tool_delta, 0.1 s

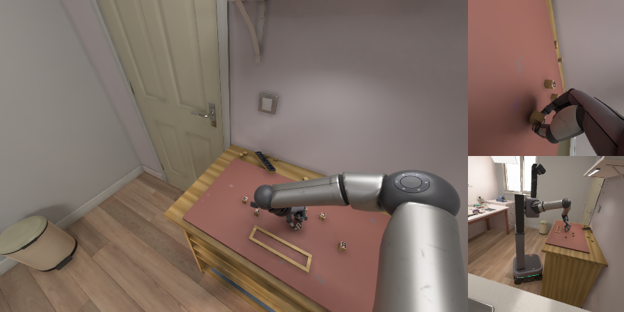R 221 552 281, 34 84 -42, 78 0 63, 5, tips 13 26 104, 13 50 105, 6 38 54, -9 35 49. Base. Head 0 40. Camera 1441, 0 64 76, 100 0 0

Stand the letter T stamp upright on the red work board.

R505500500500500500495t501507498i501494498m500500500r500500500 B500500500 E500500
